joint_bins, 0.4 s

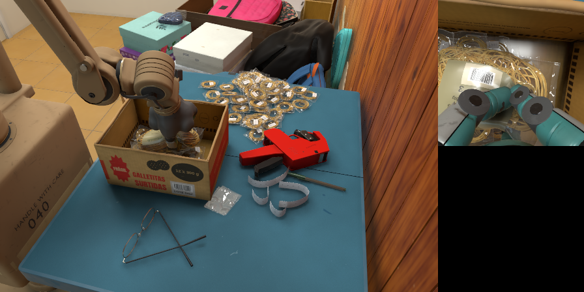R joints -13 35 160 22 86 35, 442 179 95, -1 38 -92, 92 -36 -16, 7, tips 0 -8 115, 7 4 118, -23 13 118. Torso joints 18. Camera 703 -405 630, -20 71 -68, 97 25 -2

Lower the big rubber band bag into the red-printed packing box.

128 134 133 127 128 128 0 128 128 128 128 128 128 128 128 128 128
